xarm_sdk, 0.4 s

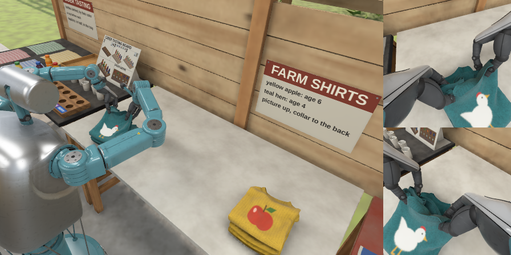R 573 -56 127, -51 35 -78, 86 12 -50, 4, tips 15 35 125, 20 54 125, 5 53 125. L 572 59 127, -51 -36 -78, -86 12 50, 4, tips 15 -36 124, 21 -55 125, 4 -54 124. Base. Camera -251 -847 906, 71 36 -60, 48 -87 4
right.set_servo_cartesian([572.9, -56.4, 126.8, -147.4, -21.3, 85.0])
right.set_gripper_position(31)
right.move_thumb(15.5, 34.8, 124.6)
right.move_index(19.9, 54.1, 125.2)
right.move_middle(5.0, 52.6, 125.1)
left.set_servo_cartesian([572.0, 59.1, 126.5, 147.2, -21.5, -84.6])
left.set_gripper_position(33)
left.move_thumb(14.8, -35.8, 124.0)
left.move_index(21.1, -54.6, 124.7)
left.move_middle(3.6, -54.4, 124.4)
base.move(0.0, 0.0, 0.0)

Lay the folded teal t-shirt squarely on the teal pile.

right.set_servo_cartesian([585.2, -56.3, 108.1, -144.6, -20.9, 83.8])
right.set_gripper_position(0)
right.move_thumb(17.3, 58.1, 115.5)
right.move_index(19.9, 40.9, 119.4)
right.move_middle(5.0, 45.9, 122.0)
left.set_servo_cartesian([583.9, 59.5, 108.6, 144.5, -21.0, -83.6])
left.set_gripper_position(0)
left.move_thumb(17.7, -56.8, 115.9)
left.move_index(20.1, -42.7, 119.8)
left.move_middle(4.4, -49.6, 121.6)
